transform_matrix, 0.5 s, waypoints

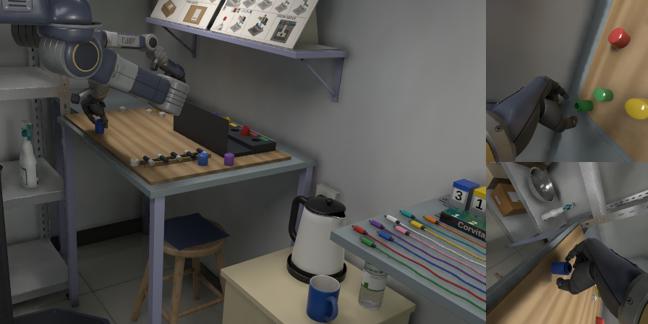R 280 293 888, 39 15 -91, -37 93 0, 26, tips 15 18 124, 15 76 125, 6 44 74, -10 40 66, -21 39 60. L 669 566 925, 15 40 -91, -94 35 0, 27, tips 15 -18 124, 15 -76 125, 6 -43 74, -10 -40 66, -21 -39 59. Base. Camera -171 -1325 1368, 51 79 -34, 85 -51 8
right matrix: -0.845 -0.366 0.390 0.280 -0.333 0.930 0.153 0.293 -0.419 -0.001 -0.908 0.888; gripper: 0.026; thumb: 0.015 0.018 0.124; index: 0.015 0.076 0.125; middle: 0.006 0.044 0.074; ring: -0.010 0.040 0.066; little: -0.021 0.039 0.060
left matrix: -0.320 -0.936 0.146 0.669 -0.847 0.352 0.398 0.566 -0.424 0.004 -0.906 0.925; gripper: 0.027; thumb: 0.015 -0.018 0.124; index: 0.015 -0.076 0.125; middle: 0.006 -0.043 0.074; ring: -0.010 -0.040 0.066; little: -0.021 -0.039 0.059
base: 0.000 0.000 0.000

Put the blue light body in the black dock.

right matrix: -0.840 -0.375 0.392 0.280 -0.338 0.927 0.162 0.293 -0.424 0.003 -0.906 0.889; gripper: 0.017; thumb: 0.015 0.024 0.124; index: 0.015 0.067 0.126
left thumb: 0.015 -0.017 0.124; index: 0.015 -0.075 0.125; little: -0.021 -0.040 0.059
